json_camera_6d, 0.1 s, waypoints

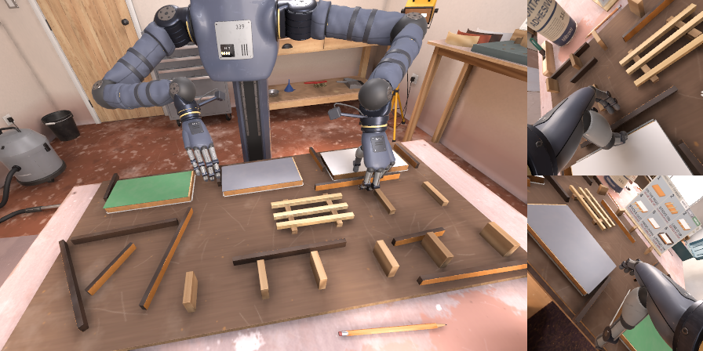R -166 -33 725, 2 79 61, 43 54 -72, 96, tips 14 -27 114, 21 121 114, 4 122 116, -12 122 111, -28 117 92. L 271 5 669, 2 58 81, -16 -80 58, 44, tips 15 -15 124, 24 -74 125, 6 -74 125, -10 -40 66, -21 -39 59. Base. Camera 482, -6 -78 -63
{"right": {"position": [-0.166, -0.033, 0.725], "rotation": [0.903, -0.278, 0.329, 0.430, 0.542, -0.722], "gripper": 0.096, "thumb": [0.014, -0.027, 0.114], "index": [0.021, 0.121, 0.114], "middle": [0.004, 0.122, 0.116], "ring": [-0.012, 0.122, 0.111], "little": [-0.028, 0.117, 0.092]}, "left": {"position": [0.271, 0.005, 0.669], "rotation": [-0.988, 0.137, -0.075, -0.155, -0.801, 0.578], "gripper": 0.044, "thumb": [0.015, -0.015, 0.124], "index": [0.024, -0.074, 0.125], "middle": [0.006, -0.074, 0.125], "ring": [-0.010, -0.040, 0.066], "little": [-0.021, -0.039, 0.059]}, "base": [0.000, 0.000, 0.000]}

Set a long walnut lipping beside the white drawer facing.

{"right": {"position": [-0.165, -0.033, 0.725], "rotation": [0.899, -0.289, 0.330, 0.437, 0.535, -0.723], "gripper": 0.096, "thumb": [0.014, -0.028, 0.114], "index": [0.021, 0.119, 0.115], "middle": [0.004, 0.121, 0.116], "ring": [-0.012, 0.122, 0.112], "little": [-0.029, 0.118, 0.091]}, "left": {"position": [0.270, -0.002, 0.672], "rotation": [-0.988, 0.138, -0.074, -0.157, -0.863, 0.480], "gripper": 0.040, "thumb": [0.015, -0.020, 0.124], "index": [0.024, -0.074, 0.125], "middle": [0.006, -0.074, 0.125], "ring": [-0.010, -0.040, 0.066], "little": [-0.021, -0.038, 0.058]}, "base": [0.000, 0.000, 0.000]}
